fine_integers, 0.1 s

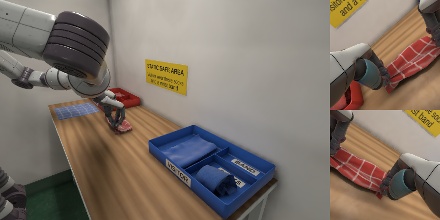R 572 -103 60, -1 0 -100, 100 -10 0, 0, tips 20 48 154, 29 62 155, 5 59 154. L 605 85 61, 0 0 -100, -97 23 0, 0, tips 20 -48 154, 30 -62 155, 5 -60 154. Base. Camera 262 -967 477, 56 75 -36, 80 -59 1
57197,-10330,6003,-23273,-21093,105,0,2026,4786,15364,2940,6167,15460,548,5920,15392,60488,8458,6113,19489,-24617,-72,0,2017,-4824,15377,3008,-6238,15484,500,-5960,15410,0,0,0

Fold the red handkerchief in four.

56030,-10358,4403,-23278,-21092,115,0,2516,8107,13937,2774,3913,14477,679,5002,14880,59372,8515,4613,19486,-24610,-60,0,2544,-8257,13864,2818,-4020,14447,660,-5055,14909,0,-6,2
